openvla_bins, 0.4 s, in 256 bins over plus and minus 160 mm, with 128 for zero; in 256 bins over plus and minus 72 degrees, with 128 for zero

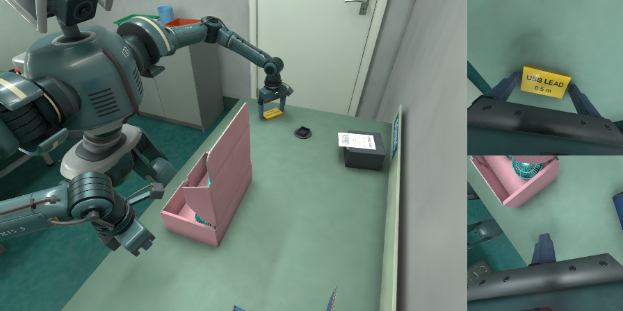R -192 191 590, 15 61 78, 74 46 -50, 0. L 167 -191 1193, 5 74 67, -87 36 -33, 100. Base. Camera 676, -6 -75 -66

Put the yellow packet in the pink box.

128 128 128 128 128 128 0 128 128 128 128 128 128 217 128 128 128
